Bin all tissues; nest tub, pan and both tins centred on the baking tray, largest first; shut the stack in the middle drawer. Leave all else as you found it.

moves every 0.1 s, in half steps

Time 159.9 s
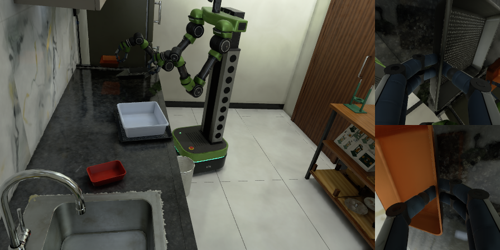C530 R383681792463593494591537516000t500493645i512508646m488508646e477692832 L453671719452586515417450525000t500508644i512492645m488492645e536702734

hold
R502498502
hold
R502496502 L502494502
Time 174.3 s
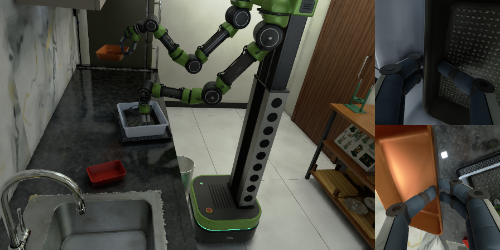C530 R422621651462593503592538492000t500493645i512507646m488508646e523632666 L463705581513592464470538587006t500510642i512486646m488486646e548639578

L497498507t500506501i500502497m500502497
Lt500513503i500496498m500496498
L499498504496500499500t500517504i500494499m500494499
L502498502491500497500t500516504i500493500m500493500
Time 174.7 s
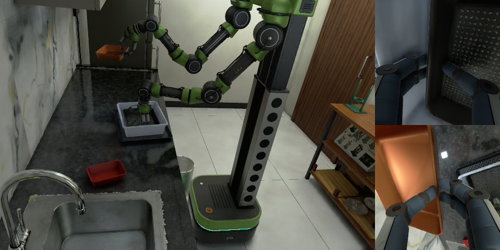C530 R422621651462593503592538492000t500493645i512507646m488508646e523632666 L463705582513592463470539587016t500517643i512484644m488484645e547639579

L504500499489500496500t500515503i500493500m500493500
L504500499487500496500t500516503i500493501m500493501
L504502497487500496500t500516503i500493501m500493501
L504502497487500496500t500515503i500494502m500494502
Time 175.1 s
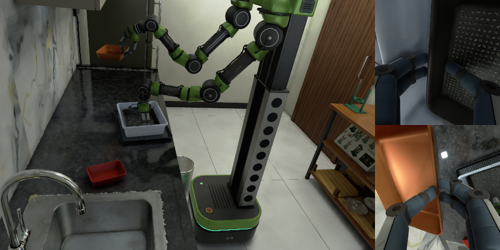C530 R422621652462593503592538492000t500493645i512507646m488508646e523632666 L463704582514589458471545584026t500522644i512479645m488479645e546638580

L506504497489500496500t500504501i500497501m500497501
L506498497t500497500i500502500m500502500
L506488497495500497500t500492498i500507499m500507499
L506480497t500490497i500509498m500509498
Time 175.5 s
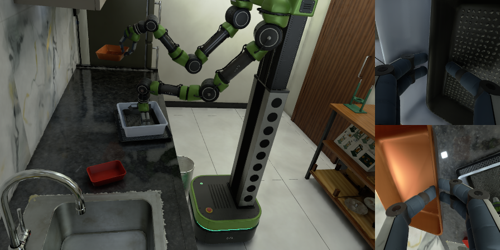C530 R422621652463593503592538492000t500493645i512507646m488508646e523632666 L463703582516587453472549582023t500520644i512479645m488479646e545637581

L504470499500500500500t500489497i500509498m500509498
L500466510515500508500t500489496i500509497m500509497
L495468521530500511500t500496499i500504499m500504499
L492482534528500511500t500511505i500494503m500494503
